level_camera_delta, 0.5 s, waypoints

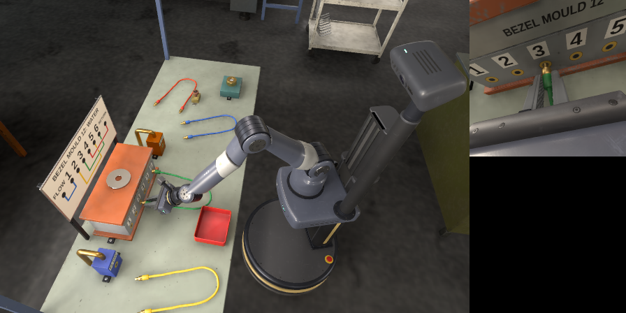R -306 1074 584, -82 57 11, 14 0 99, 15. Base. Camera 1975, 3 79 61, 100 -4 0

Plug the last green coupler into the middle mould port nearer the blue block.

R481497503500500500485 B500500500
